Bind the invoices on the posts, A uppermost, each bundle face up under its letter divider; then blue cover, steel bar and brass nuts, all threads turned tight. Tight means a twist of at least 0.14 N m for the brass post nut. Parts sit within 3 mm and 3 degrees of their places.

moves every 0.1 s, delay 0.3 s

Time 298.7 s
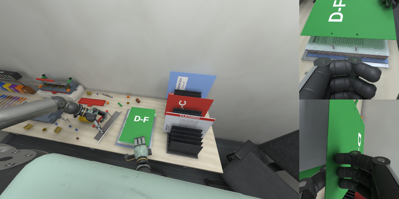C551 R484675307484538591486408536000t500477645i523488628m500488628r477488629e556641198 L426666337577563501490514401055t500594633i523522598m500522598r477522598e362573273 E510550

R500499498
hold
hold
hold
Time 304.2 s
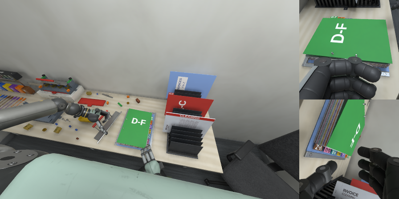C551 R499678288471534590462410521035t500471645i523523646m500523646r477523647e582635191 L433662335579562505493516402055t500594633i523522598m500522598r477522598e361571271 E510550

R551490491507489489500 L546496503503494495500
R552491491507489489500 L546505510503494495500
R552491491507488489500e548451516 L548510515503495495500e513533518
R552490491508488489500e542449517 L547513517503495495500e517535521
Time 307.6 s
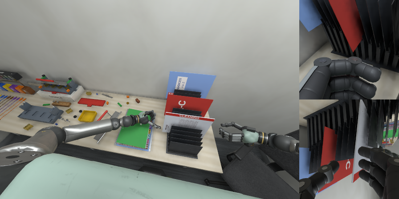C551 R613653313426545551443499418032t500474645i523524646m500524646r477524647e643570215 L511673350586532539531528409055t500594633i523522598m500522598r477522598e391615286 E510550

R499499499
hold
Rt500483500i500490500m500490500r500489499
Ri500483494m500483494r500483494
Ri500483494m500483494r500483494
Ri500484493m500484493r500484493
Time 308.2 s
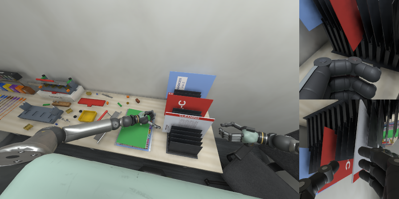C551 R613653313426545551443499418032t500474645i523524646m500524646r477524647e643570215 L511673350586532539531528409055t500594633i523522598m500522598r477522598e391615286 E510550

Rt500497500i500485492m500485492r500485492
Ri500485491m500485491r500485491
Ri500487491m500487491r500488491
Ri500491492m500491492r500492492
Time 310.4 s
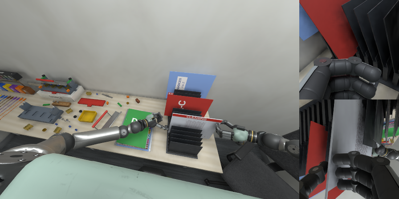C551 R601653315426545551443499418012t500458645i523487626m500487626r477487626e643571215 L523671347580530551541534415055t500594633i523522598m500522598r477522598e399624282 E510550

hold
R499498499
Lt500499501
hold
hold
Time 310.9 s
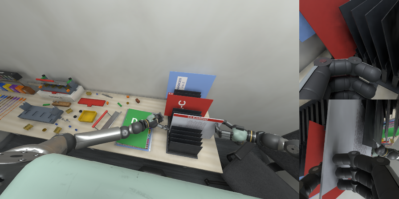C551 R600653315426545551443499418012t500458645i523487626m500487626r477487626e643571215 L525671346580530552541534416055t500594633i523522598m500522598r477522598e400624282 E510550

Rt500519500
Rt500522500 Lt500500499
Rt500527496 Lt500501499
Rt500528491
Rt500530487i500499499m500498499r500498499 Lt500502499
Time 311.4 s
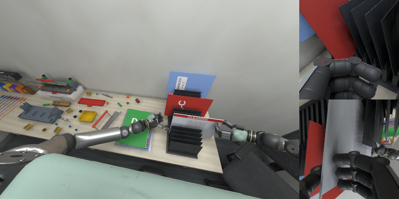C551 R600653316426545551443499418005t500465645i523487626m500487626r477487626e643571215 L525671346580530551541534416054t500594634i523522598m500522598r477522598e400624282 E510550

Rt500531485i500497498m500496499r500496498
Rt500531484i500494497m500494498r500493497 Lt500500501
Rt500530483i500492496m500492497r500491495 Lt500498501
Ri500491496r500491496 Lt500497502
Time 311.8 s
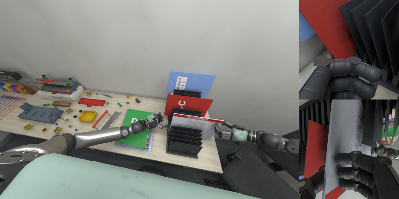C551 R600653315426545550443499418000t500476644i523490627m500490627r477490627e643571215 L524671346580530551541534416055t500595633i523522598m500522598r477522598e400624282 E510550

Lt500497501
Lt500496501
R499500500501501499500 Lt500496502
Lt500496502
Lt500496503
R499499500 L498500500t500495504
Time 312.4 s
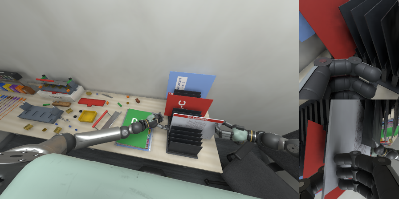C551 R600653315426545550444498417000t500475644i523488627m500488626r477489627e643571215 L525671346580530551541534415052t500591634i523522598m500522598r477522598e400624282 E510550

R499495501500501498500 L493500501t500494505e496497503
R500489502499500495500 L485499503t500494505e491493502
R500479504498498491500 L473499504t500498502e483489498
R500472505497497488500 L462498505500500500500t500505497
R500468505497496487500 L456496501499502501500t500508495
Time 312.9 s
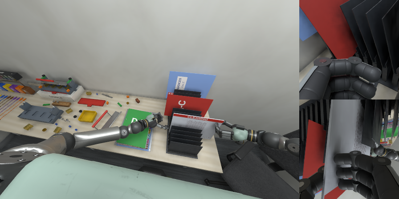C551 R600651316426546549444499417000t500475644i523488627m500488626r477488627e643571215 L523671347580530551541534415048t500587638i523522598m500522598r477522598e399623283 E510550

R500467505496495486500 L453493496498503502500t500507495
R501467506496495486500 L451488491497505504500
R499467506497496487500 L451485486496507505500t500502498
R491466508497497489500 L450484485496508505500
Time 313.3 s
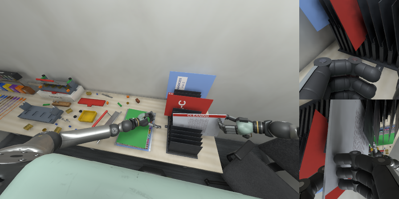C551 R601640317432561541450504413000t500475644i523488627m500488627r477488627e644564216 L506670348581532550539534414051t500591636i523522598m500522598r477522598e389617281 E510550

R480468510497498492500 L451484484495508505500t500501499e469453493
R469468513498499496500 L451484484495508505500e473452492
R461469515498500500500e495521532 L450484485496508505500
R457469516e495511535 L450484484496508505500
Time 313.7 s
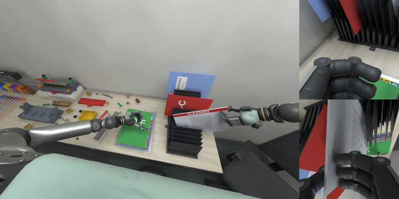C551 R599627320442574534457507410000t500475644i523488626m500488627r477489628e644566220 L485664342582541539528531409054t500593634i523522598m500522598r477522598e372599277 E510550

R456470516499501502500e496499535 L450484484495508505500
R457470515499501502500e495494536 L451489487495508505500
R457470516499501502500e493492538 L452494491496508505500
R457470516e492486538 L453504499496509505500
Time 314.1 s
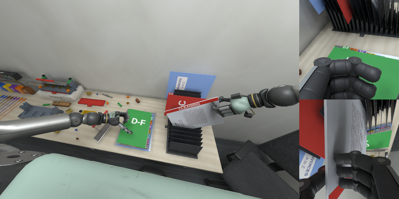C551 R582614327443576531457505410000t500475644i523488627m500489629r477490630e643574233 L463658334582550526515526405054t500594633i523522598m500522598r477522598e362578272 E510550

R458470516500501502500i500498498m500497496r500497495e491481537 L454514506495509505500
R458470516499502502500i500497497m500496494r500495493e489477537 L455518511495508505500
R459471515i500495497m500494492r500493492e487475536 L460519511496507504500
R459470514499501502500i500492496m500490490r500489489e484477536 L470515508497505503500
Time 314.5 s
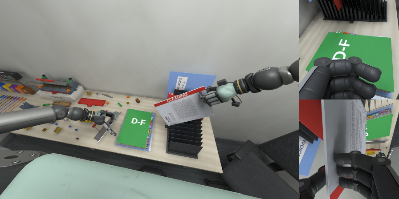C551 R564601334442576530456502410000t500475644i523488627m500489629r477490630e640570250 L442657332581558513501520402054t500594633i523522598m500522598r477522598e358566267 E510550

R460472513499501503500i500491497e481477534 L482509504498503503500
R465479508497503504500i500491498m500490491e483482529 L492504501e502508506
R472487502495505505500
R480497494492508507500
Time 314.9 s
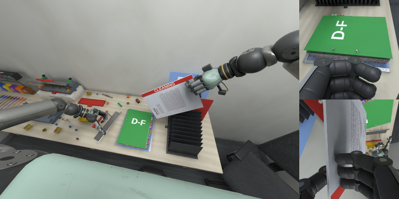C551 R545590341441576529454499411000t500477643i523490627m500491627r477491628e634560265 L427666336578562502491515401055t500594633i523522598m500522598r477522598e361572271 E510550

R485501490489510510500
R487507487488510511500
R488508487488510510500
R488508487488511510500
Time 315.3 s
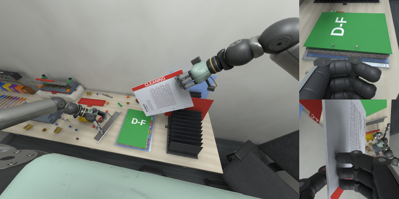C551 R533585342438574527447486417000t500476643i523490630m500490626r477490626e629556274 L425666336577563502491514401055t500594633i523522598m500522598r477522598e361573272 E510550

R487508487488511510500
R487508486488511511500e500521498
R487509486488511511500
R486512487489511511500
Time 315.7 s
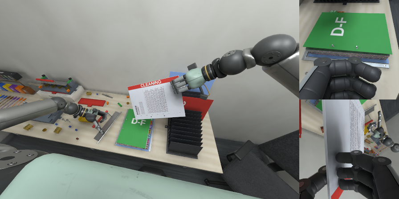C551 R527589337432569525438463431000t500476643i523490630m500490626r477490626e629562273 L425666337577563502490514401055t500594633i523522598m500522598r477522598e361573272 E510550

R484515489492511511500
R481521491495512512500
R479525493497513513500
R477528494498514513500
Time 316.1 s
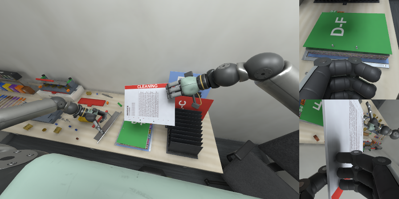C551 R520594332426562526435443450000t500476643i523490631m500490626r477490626e630571271 L425665337577563502490514401055t500594633i523522598m500522598r477522598e361573272 E510550

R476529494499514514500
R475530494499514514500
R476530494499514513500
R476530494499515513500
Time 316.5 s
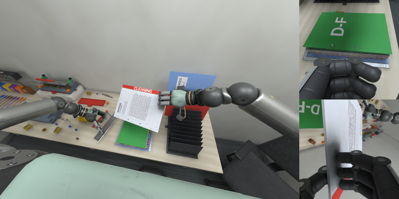C551 R510606330422549538438429466000t500476643i523490631m500490626r477490626e629584266 L425665337577563502490514401055t500594633i523522598m500522598r477522598e361573272 E510550

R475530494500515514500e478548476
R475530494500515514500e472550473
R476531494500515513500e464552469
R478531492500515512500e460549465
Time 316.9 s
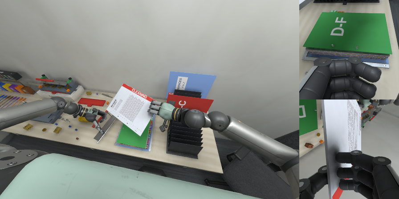C551 R499619329424535554448417481000t500475643i523490631m500490626r477490626e623603258 L425666337577563502490514401055t500594633i523522598m500522598r477522598e361573272 E510550

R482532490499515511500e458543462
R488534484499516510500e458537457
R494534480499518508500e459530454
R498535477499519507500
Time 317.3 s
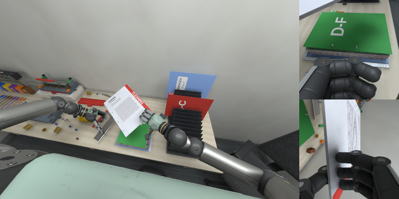C551 R489633327433524570461408493000t500475643i523490631m500490626r477490626e610624245 L425665337577563502490514401055t500594633i523522598m500522598r477522598e361573272 E510550

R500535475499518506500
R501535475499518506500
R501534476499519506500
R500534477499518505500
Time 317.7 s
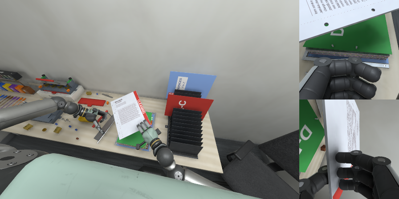C551 R487649319451520585471404506000t500475643i523490631m500490626r477490626e592638226 L426665337577563502490514401055t500594633i523522598m500522598r477522598e361573273 E510550

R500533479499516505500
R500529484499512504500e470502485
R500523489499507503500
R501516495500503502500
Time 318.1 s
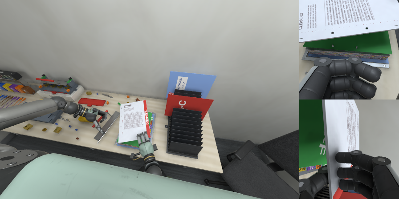C551 R488665310473520594482403515000t500475643i523490631m500490626r477490626e575642209 L426665337577563502491514401055t500594633i523522598m500522598r477522598e362573273 E510550

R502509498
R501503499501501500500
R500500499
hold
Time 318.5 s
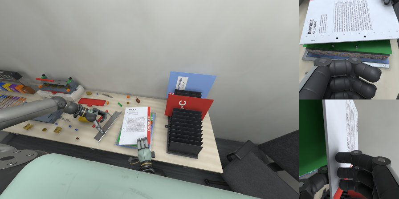C551 R488674306482521596487403518000t500475643i523490631m500490626r477490626e566642204 L426665337577563502491514401055t500594633i523522598m500522598r477522598e362573273 E510550

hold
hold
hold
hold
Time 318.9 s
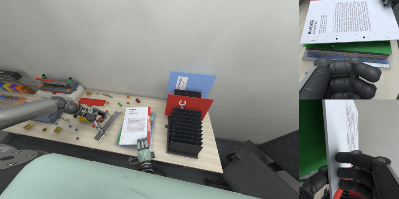C551 R488675306483521596487403518000t500475643i523490631m500490626r477490626e565642204 L426665337577563502490514401055t500594633i523522598m500522598r477522598e362573273 E510550

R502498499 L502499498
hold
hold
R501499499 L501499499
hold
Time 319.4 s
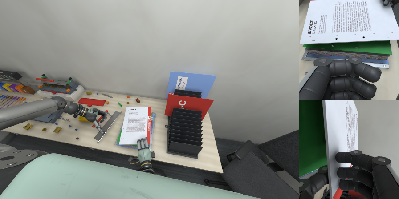C551 R488675306483521596487403519000t500475643i523490631m500490626r477490626e565642204 L426665337577563502490514401055t500594633i523522598m500522598r477522598e362573273 E510550

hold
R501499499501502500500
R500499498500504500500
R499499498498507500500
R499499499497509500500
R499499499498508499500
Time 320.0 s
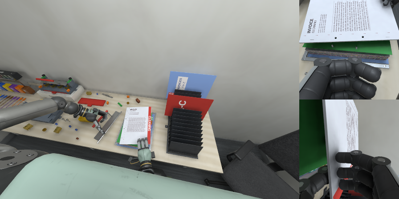C551 R488675306485521597487403519000t500475643i523490631m500490626r477490626e565642204 L426666337577563502490514401055t500594633i523522598m500522598r477522598e362573273 E510550

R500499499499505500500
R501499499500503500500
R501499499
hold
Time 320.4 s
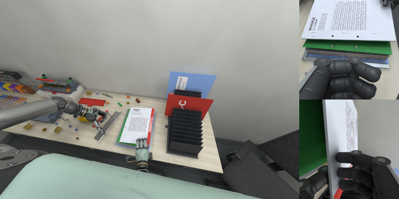C551 R488675306496525597488404525000t500475643i523490631m500490626r477490626e556642202 L426666337577563502491514401055t500594633i523522598m500522598r477522598e362573273 E510550

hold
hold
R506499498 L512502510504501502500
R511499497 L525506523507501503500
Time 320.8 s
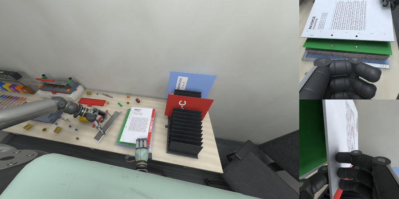C551 R488675306498526597488404525000t500475643i523490631m500490626r477490626e553642202 L426665337577563502490514401055t500594633i523522598m500522598r477522598e362573273 E510550

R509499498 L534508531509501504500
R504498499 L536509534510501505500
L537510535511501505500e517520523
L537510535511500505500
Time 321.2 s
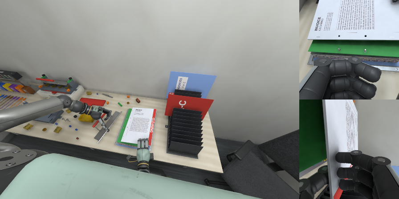C551 R491675306498526597488404525000t500475643i523490631m500490626r477490626e556642201 L433668344576565505489521403055t500594633i523522598m500522598r477522598e364576276 E510550

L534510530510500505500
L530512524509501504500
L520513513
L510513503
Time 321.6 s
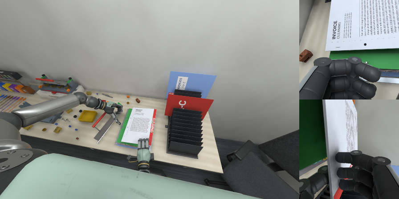C551 R491675305498526597488404525000t500475643i523490631m500490626r477490626e556642201 L449672360571569515486535407055t500594633i523522598m500522598r477522598e371586285 E510550

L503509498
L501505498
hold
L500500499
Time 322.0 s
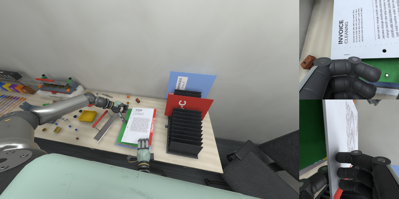C551 R491675305498526597488404525000t500475643i523490631m500490626r477490626e556642200 L456679365569570518484539410055t500594633i523522598m500522598r477522598e377592291 E510550

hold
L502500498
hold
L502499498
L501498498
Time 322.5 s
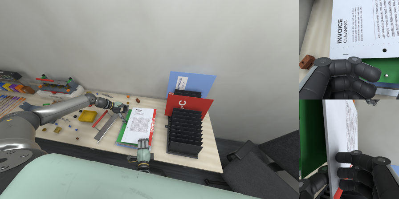C551 R491675305498526597488404525000t500475643i523490631m500490626r477490626e556642201 L456679365569570518484539409055t500594633i523522598m500522598r477522598e378593291 E510550

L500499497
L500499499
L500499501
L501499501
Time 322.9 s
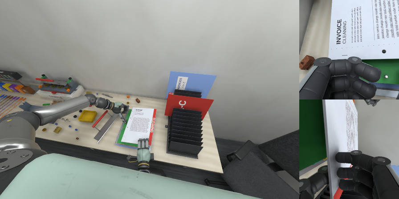C551 R491675305498526597488404525000t500475643i523490631m500490626r477490626e556642201 L457680365569570518484540410055t500594633i523522598m500522598r477522598e378593291 E510550

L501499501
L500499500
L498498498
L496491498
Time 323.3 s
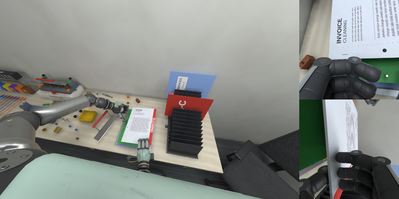C551 R491675305498526597488404525000t500475643i523490631m500490626r477490626e556642201 L456680365569570518484540410055t500594633i523522598m500522598r477522598e378593291 E510550

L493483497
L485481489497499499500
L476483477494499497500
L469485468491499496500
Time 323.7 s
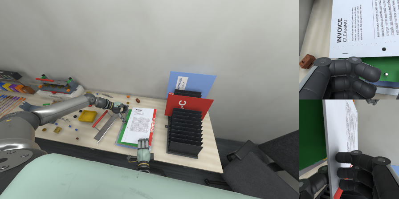C551 R491675305498526597488404525000t500475643i523490631m500490626r477490626e556642201 L455679365569570518484540410055t500594633i523522598m500522598r477522598e377592290 E510550

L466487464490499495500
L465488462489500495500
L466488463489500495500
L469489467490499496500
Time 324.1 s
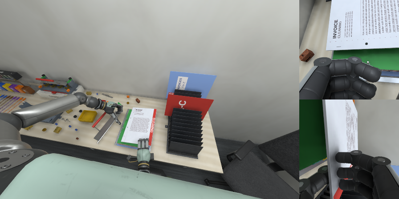C551 R491675305498526597488404525000t500475643i523490631m500490626r477490626e556642201 L445671357571569514487532406055t500594633i523522598m500522598r477522598e370585284 E510550

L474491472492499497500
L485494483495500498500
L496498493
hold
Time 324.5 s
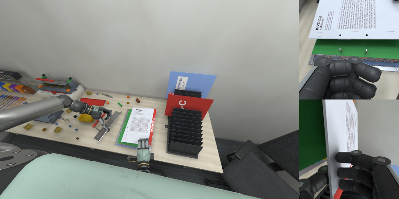C551 R491675306498526597488404525000t500475643i523490631m500490626r477490626e556642201 L430667341576565504490518402055t500594633i523522598m500522598r477522598e363575275 E510550

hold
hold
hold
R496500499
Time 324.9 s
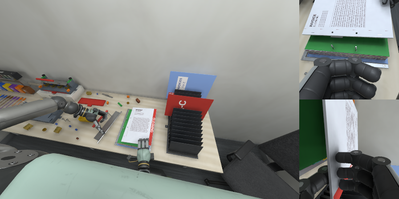C551 R491675306498526597488404525000t500475643i523490631m500490626r477490626e556642201 L426665337577564501490514401055t500594633i523522598m500522598r477522598e362573273 E510550

R490502500
R484503501
R482504502
R484503501
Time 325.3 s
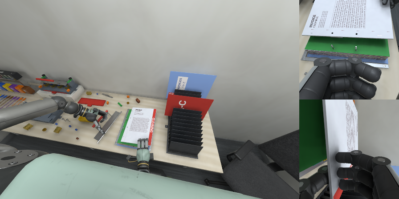C551 R489675306498526597488404525000t500475643i523490631m500490626r477490626e555642201 L426665337577564501490514401055t500594633i523522598m500522598r477522598e362573273 E510550

R489502500
R495500499
R499499499
hold
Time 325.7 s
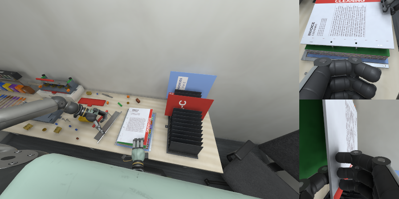C551 R482677307498526597488404525000t500475643i523490631m500490626r477490626e548642203 L426665337577564501490514401055t500594633i523522598m500522598r477522598e362573273 E510550

hold
hold
R501500499
R501502499
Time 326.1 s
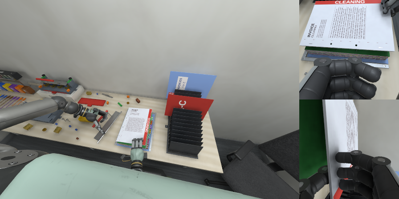C551 R481677307498526597488404525000t500475643i523490631m500490626r477490626e546641203 L426665337577564501490514401055t500594633i523522598m500522598r477522598e362573273 E510550

R501504499
R501506499
R501507499
R501506499
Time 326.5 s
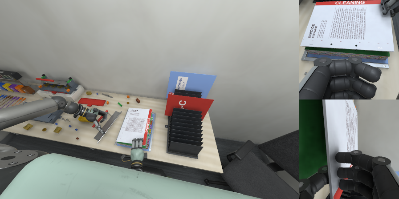C551 R481678307498526597488404525000t500475643i523490631m500490626r477490626e547642203 L426665337577564501490514401055t500594633i523522598m500522598r477522598e362573273 E510550

R501503499
R500501498
hold
R501499499
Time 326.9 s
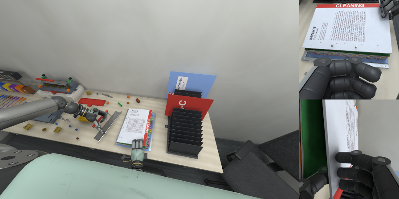C551 R481682307498526597488404525000t500475643i523490631m500490626r477490626e546642203 L426665337577564501490514401055t500594633i523522598m500522598r477522598e362573273 E510550

Re501500504
hold
L501499499
hold
